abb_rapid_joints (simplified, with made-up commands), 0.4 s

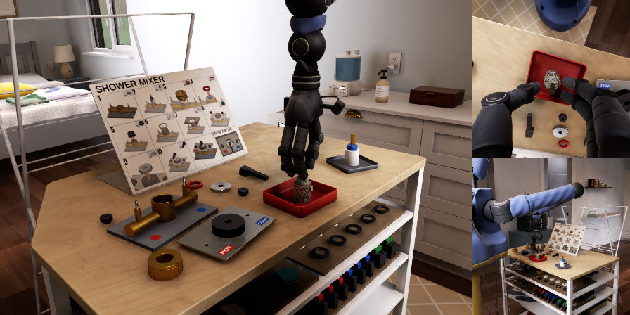R joints 106 33 -118 127 -66 0 95, 562 -121 90, 0 0 -100, 7 100 0, 39, tips 0 -31 176, 15 30 178, -15 30 178. Torso joints 742. Camera 233 694 420, 50 -80 -33, -85 -52 -4
MoveAbsJ [106.0,32.6,-118.3,126.6,-66.5,0.2,94.9], v10, fine, tool0;
g_MoveTo 38.5;
Set_thumb [0.0,-31.0,176.5];
Set_index [15.2,29.8,178.2];
Set_middle [-15.2,30.2,177.8];
Set_torso [742.5];

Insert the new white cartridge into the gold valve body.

MoveAbsJ [110.6,35.6,-117.6,128.6,-68.0,4.6,85.4], v150, fine, tool0;
g_MoveTo 42.8;
Set_thumb [0.0,-32.9,176.4];
Set_index [15.2,32.0,178.1];
Set_middle [-15.2,31.2,177.7];
